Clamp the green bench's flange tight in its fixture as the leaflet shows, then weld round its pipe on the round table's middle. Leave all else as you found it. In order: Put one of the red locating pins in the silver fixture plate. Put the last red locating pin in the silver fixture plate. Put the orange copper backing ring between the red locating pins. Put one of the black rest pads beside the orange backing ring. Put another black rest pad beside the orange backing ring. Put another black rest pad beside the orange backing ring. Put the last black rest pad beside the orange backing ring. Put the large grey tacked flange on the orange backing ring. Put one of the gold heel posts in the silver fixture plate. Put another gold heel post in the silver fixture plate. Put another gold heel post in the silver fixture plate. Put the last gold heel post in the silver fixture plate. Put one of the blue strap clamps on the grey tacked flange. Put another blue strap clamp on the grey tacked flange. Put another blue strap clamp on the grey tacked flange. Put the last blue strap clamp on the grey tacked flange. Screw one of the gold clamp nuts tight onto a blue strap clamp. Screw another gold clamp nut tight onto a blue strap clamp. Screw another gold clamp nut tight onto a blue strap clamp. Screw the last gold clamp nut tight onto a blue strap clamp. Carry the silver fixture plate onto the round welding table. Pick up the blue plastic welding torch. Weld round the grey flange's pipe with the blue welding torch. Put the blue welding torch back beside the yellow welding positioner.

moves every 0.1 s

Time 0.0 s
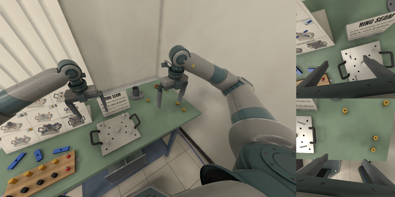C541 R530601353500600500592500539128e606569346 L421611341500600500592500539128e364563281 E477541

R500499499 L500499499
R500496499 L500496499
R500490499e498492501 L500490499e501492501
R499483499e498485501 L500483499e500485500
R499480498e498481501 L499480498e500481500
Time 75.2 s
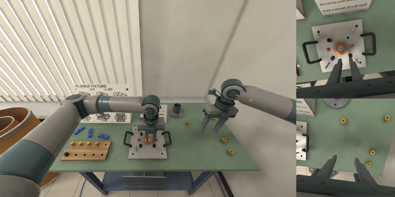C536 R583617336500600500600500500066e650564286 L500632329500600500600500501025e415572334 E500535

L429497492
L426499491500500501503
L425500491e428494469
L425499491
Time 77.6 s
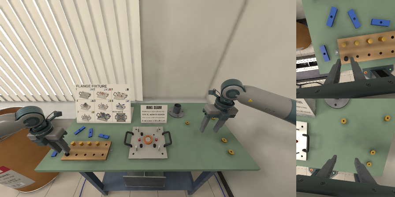C536 R583618336500600500600500500066e651564286 L383638317500600500600500501034e334561249 E500535

hold
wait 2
L502500499
hold
hold
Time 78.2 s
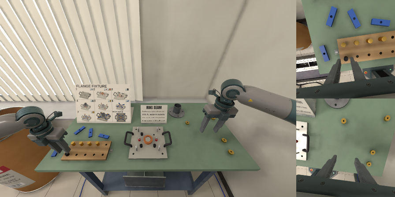C536 R583618336500600500600500500066e651564286 L383639317500600500600500501034e334561249 E500535

L501499499
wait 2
L501508499500500500496
L501518499500500500493
L501524498
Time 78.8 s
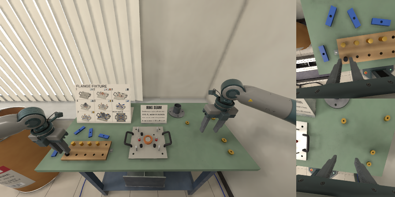C536 R583618336500600500600500500066e651564286 L384641317500600500600500501027e334561250 E500535

L501523499
L500516498
hold
hold
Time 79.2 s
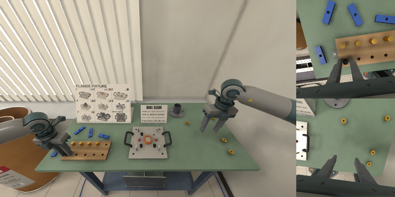C536 R583618336500600500600500500066e651564286 L384647317500600500600500501027e334563250 E500535

L501500499501500500496
hold
hold
hold
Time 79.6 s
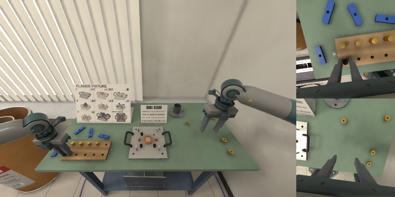C536 R583618336500600500600500500066e651564286 L384647317500600500600500501023e334563250 E500535

L500499499500500500477
hold
hold
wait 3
L500497500
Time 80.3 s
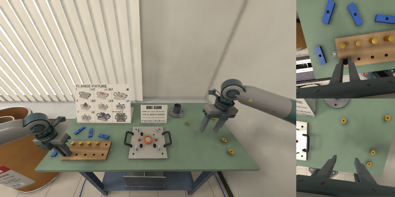C536 R583618336500600500600500500066e651564286 L384647317500600500600500501016e334563250 E500535

L500491500
L501483500
L502472499
L506464500
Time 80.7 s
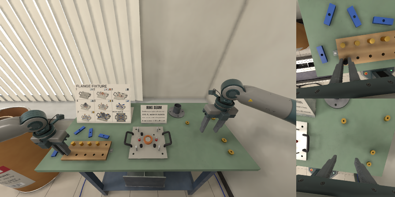C536 R583618336500600500600500500066e651564286 L384642317500600501600500501016e334562249 E500535

L520461504e503495517
L537465509e507498534
L553476513
L563487516
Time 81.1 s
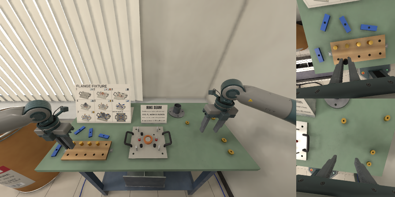C536 R583617336500600500600500500066e651564287 L395632320500600500600500501016e335561257 E500535

L568495517
L570498517
L571499517e534509571
L571499517
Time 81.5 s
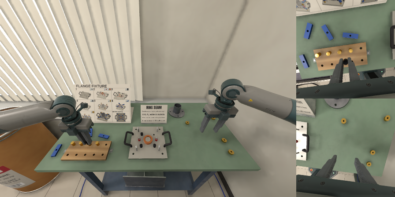C536 R583617336500600500600500500066e651564286 L417631326499600500600501501016e344564279 E500535

L570499517
L570499517
L570499517
L570499517
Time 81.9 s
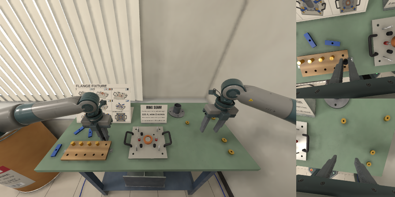C536 R583617336500600500600500500066e651564286 L439631332499600500600501501016e358567300 E500535

L570499518
L570499518
L570499517e563503547
L570499517
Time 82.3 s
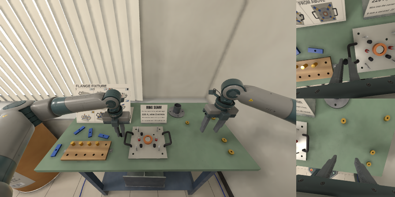C536 R583617336500600500600500500066e651564286 L462631338499600500600501501016e377569317 E500535

L570499517
L570499517
L570499517
L569499517
